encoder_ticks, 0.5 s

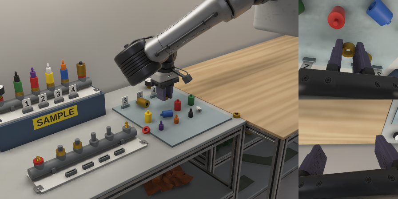R joints 72 52 -78 132 80 -95 78, 380 -203 1058, 0 0 -100, 0 100 0, 94. L joints 45 41 -81 109 51 -81 59, 397 168 820, 0 0 -100, 16 99 0, 23. Torso joints 420. Base. Camera -408 1152 1428, 60 -67 -44, -75 -66 -1
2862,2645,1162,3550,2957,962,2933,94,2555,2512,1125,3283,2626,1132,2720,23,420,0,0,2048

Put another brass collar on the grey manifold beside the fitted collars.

2862,2645,1162,3550,2957,962,2933,94,2570,2715,1178,3383,2718,1154,2615,0,420,0,0,2048
